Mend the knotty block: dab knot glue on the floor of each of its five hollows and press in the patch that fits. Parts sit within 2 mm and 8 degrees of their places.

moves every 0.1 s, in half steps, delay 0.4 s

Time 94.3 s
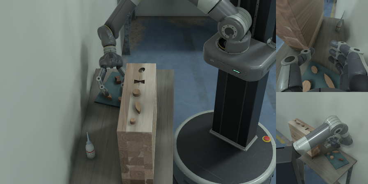C542 R464825619508557419400500490051t500462676i530537679m500536678r470537679e523711682

Rt500489496i500516489m500510497r500515489
Ri500510493r500506495
Ri500507495m500502499
R500500506502502500500t500506499i500506496m500493499
R501500514504508500500t500511500m500488500
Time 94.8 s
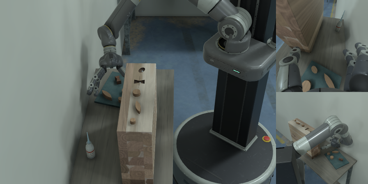C542 R464825619508557419400500490152t500411677i530614665m500587679r470620661e523711682

R502498524508514499500t500511500m500489500
R503496536512518501500t500510500m500489500
R503496540514520501500t500508500m500489500
R505498544516522499500t500507500m500489500
R504498546516524497500t500506499m500489499
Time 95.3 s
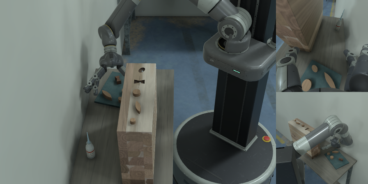C542 R464825621505559420400501494140t500417676i530624657m500580678r470624657e525708682

R503498544516524497500t500506499m500489500
R503500542518524497500t500507499m500488500
R503500538516524497500t500508500m500487500
R503500534516524495500t500509500m500488500
R503502536516524495500t500509500m500488500
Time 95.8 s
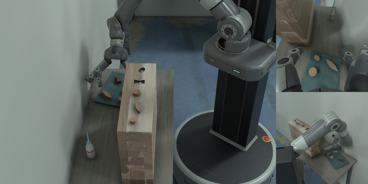C542 R464825633490570429401501515112t500428676i530624658m500564678r470624657e532698681

R503504532515522493500t500509500m500488500
R502504530515522491500t500510500m500489500
R500504526515524491500t500510500m500495500
R502504524515524491500t500510500m500496500
R502506522513522491500t500511500
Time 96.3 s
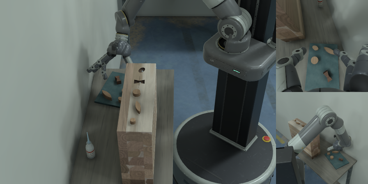C542 R464825643479579442407502536086t500438676i530624658m500547678r470624657e537691677

R500506522513522491500t500512500
R500508522513524489500t500502499i500501499m500496499
R502508520513524489500t500509498i500498501m500483496r500496504
R501508518515522489500t500505500i500501499m500501500r500501500
R500508520515522489500t500510499i500501499m500492498r500497502
